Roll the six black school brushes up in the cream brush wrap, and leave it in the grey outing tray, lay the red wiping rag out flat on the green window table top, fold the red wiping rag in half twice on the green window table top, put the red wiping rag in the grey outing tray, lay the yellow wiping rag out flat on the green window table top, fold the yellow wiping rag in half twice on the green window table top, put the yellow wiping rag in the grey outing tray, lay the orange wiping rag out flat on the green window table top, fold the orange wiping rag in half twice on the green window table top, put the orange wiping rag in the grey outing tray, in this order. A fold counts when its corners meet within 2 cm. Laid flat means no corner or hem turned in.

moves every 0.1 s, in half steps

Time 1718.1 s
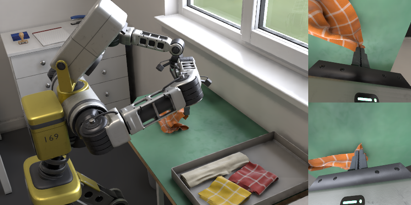C530 R521698572501600500517500401002e518633500 L514698617500600500479500598002e443630627

R490456480499496502500 L482454479e484468499
R490456480500494500500 L480456478
R490458480 L478458478
R488458479500496500500 L479458476500498500500
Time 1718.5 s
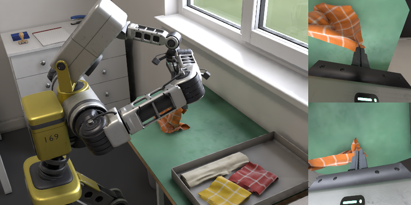C530 R519689567500600500520500402002e518628495 L510689613500600500479500598002e440624627

R487460477500494500500 L477460473500496500500
R486458472500492500500 L479458469500494500500
R485458470501492498500 L475458468500494500500
R483458469501494498500 L474458466501492498500
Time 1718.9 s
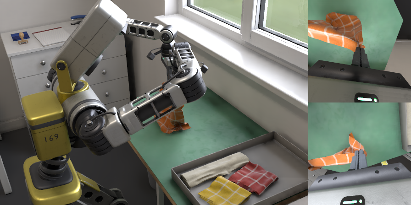C530 R516680562501600501525500403002e518622489 L505680606501600500476500597002e436619627

R482458466499494497500 L472458463501492498500e476470496
R483460464499492497500 L471458462501492498500e477468494
R483460464501492496500 L469460462501494498500e477472494
R481462464501492496500 L469462460501494496500
